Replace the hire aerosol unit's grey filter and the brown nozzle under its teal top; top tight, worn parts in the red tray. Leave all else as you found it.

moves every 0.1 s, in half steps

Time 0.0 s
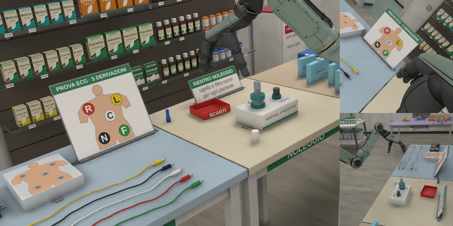C521 R527576525500600500423500563115t519487648i527625649m505626650r484626645e618575507

hold
R500494500
R500482500e500482500
R500466500e502466499
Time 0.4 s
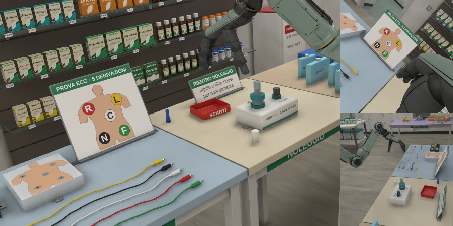C521 R527573525500600500423500563115t519487648i527625649m505626650r484626645e618573507

R500454500e500456500
R502448499e496454501
R500450500e496456501
R500462500e500462500
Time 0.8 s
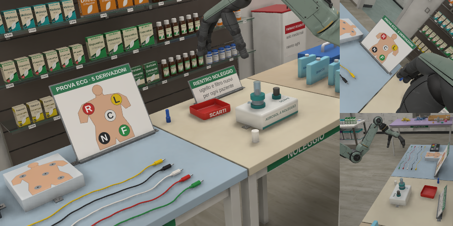C521 R527562525500600500423500563115t519487648i527625649m505626650r484626645e617563507

R500466500e503464500
R500462500e500462500
R501466502e503464500
R501482502e507474500
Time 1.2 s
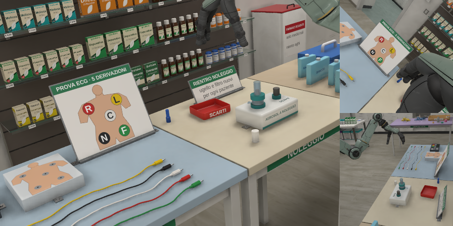C521 R527555525500600500423500563115t519487648i527625649m505626650r484626645e618555507

hold
hold
hold
hold
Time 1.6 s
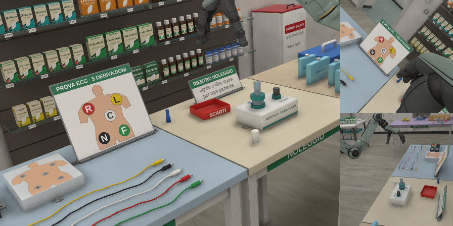C521 R527555525500600500423500563115t519487648i527625649m505626650r484626645e619554507

hold
B504500496
B514500484
B526499469
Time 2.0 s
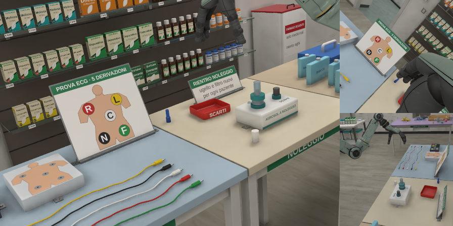C521 R526554532500600501425499566115t519487648i527625649m505626650r484626645e617554510

R493504511 B536499457
B542498451
B543498449
R504498501 B540498453
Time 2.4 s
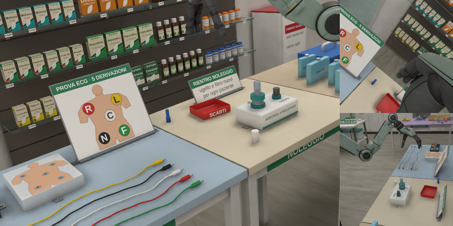C521 R519556573500600500436501576115t519487648i527625649m505626650r484626645e608554535

B533499462
B523499474
B510500488
R500498490
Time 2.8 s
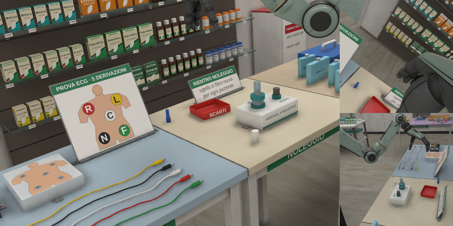C521 R519555591500600499441501581115t519487648i527625649m505626650r484626645e604554550

hold
hold
hold
hold
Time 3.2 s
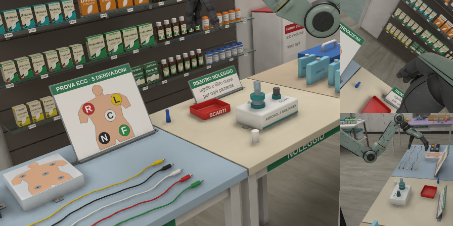C521 R520555588500600500441500580115t519487648i527625649m505626650r484626645e604554549

hold
hold
hold
hold
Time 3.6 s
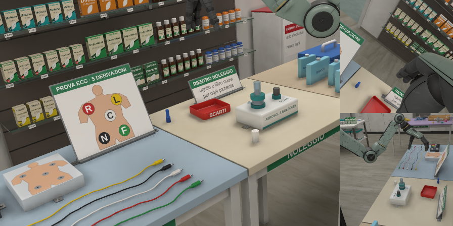C521 R520555588500600500441500580115t519487648i527625649m505626650r484626645e604554549

hold
Rr500499500
Ri501500500m501500500r500479501
Ri503500500m502500500r500444487
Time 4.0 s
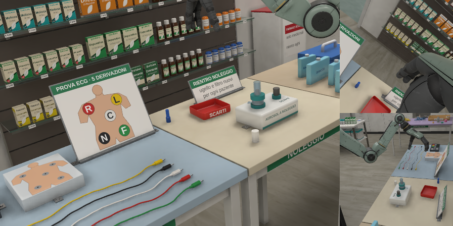C521 R520555589500600500441500580115t519487648i528625649m506626650r484610646e604554549

Rm503500500r502428452
Rr503452441
Rr502483457
hold
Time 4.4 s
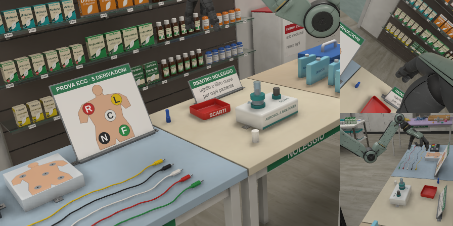C521 R520555589500600500441500580115t519487647i530625649m508626650r486548586e604554549

Rr500499492
R503500500t500501500i500496501m500499500r500500495
R510506500t500505501i500493501m500495500
R520516503t500508501i501490500m500492500
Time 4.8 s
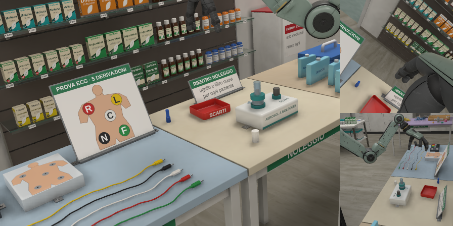C521 R521556589500600500441500580111t520490648i530619650m508622650r486548580e605554549

R535528508500498500500t500509501i501490500m500490500
R551538510t500510500i500490500m500490500
R564548513500498500500t500510500i500490500m500489500
R571554514t500510500i500490500m500489500
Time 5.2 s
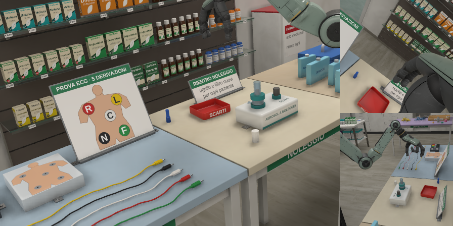C521 R533565591500600500439500579084t520503649i531605650m508608650r486548580e615562549

R576556515500498500500t500510500i500490500m500489500
R577558513500496500500t500511500i500490500m500490500
R576558515t500510500i500490500m500490500
R574556513498498499500t500510500i500495500m500490500
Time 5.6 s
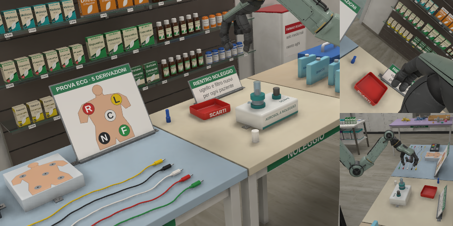C521 R550578594500600500438500578058t520516649i531592650m508595650r486548580e633572546

R574558513t500509500i500495500m500495500
R574558513500498500500t500503500m500495500
R576556515t500503500
R576558515501498498500t500504499i500497499m500496499r500500499
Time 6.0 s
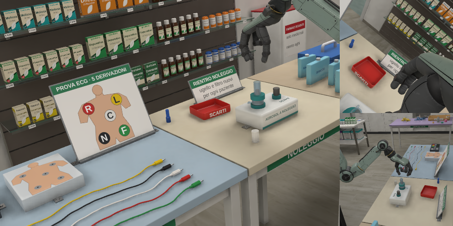C521 R567591597499600500436500577047t520523649i531589650m508589650r486548580e651578541

R570564512501496498500t499500500i500499500m500499500r500501500
R561566510t499500500i500501500m500501500
R543566507500498500500t500499500
R525564504
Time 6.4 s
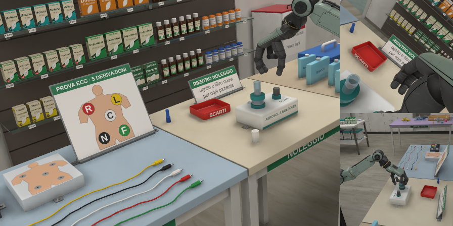C521 R578605599500600500435500576046t519524648i531589650m508589650r486549580e666580533

R512550502r500499500
R503534500500498500500
R500518500
hold
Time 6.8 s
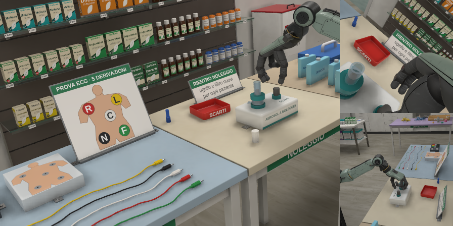C521 R579612599500600500434500575046t519524648i531589650m508589650r486548580e669580531

hold
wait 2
R505506497t500502500i500497500m500497500
R512514494t500504500i500495500m500495500
R513522493501502498500t500504500
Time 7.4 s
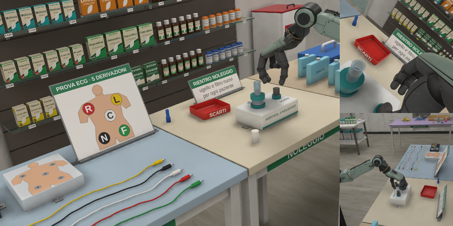C521 R580613599500600500434500575042t520525648i531586650m508586650r486548580e670580530

R513530493t500504500i500495500m500495500
R508532496t500503500i500495500m500495500
R503530500t500503500i500495500m500495500
R500524500t500503500i500495500m500495500
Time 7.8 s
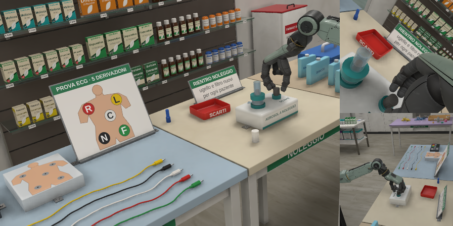C521 R582620598501600500434500576031t520530648i531580650m508580650r486548580e673580528

R500520500t500504500i500495500m500495500
R500510500t500504500i500495500m500495500
Rt500504500i500495500m500495500
Rt500504500i499500500m500495500
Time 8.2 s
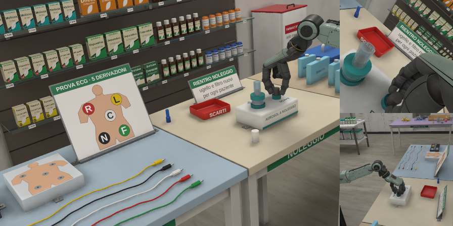C521 R582623598500600500435500576021t520534649i531575650m508574650r486548580e673580528

Rt500504500i500501500m500501500
Rt500504500
Rt500504500
Rt500503499i499496499m500495499r500500499
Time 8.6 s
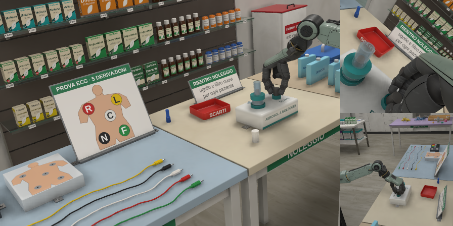C521 R582623598501600500435500576019t520538649i531576650m508575650r486548580e673580528

Rt500507497i499493498m500492497r500500497
Rt501511497i499492498m500491497r500500496
Rt501512497r500500496
Rt501513496m499493497r500500496
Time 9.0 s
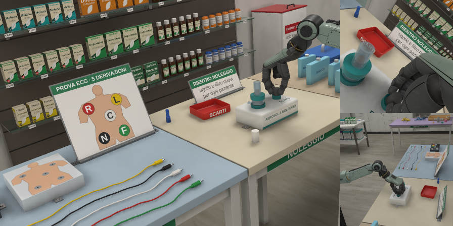C521 R582623598501600500435500576015t520539648i531574650m509572650r486548576e673580528

R501494498i499493498r500500497
R500490500t501514496m499492497r500501497
R500486500t501515495i498491497m500491496r500501497
R500482500t501516495r500501497
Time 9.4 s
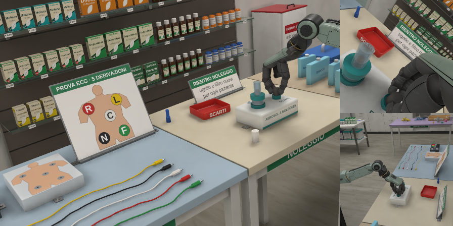C521 R582622598501600500434500576015t520539648i531574650m508572650r486549572e673580528

R501474498t501517495i498489497m500491497r500501497
R500466500
R500466500m499491496r500501498
R501478498
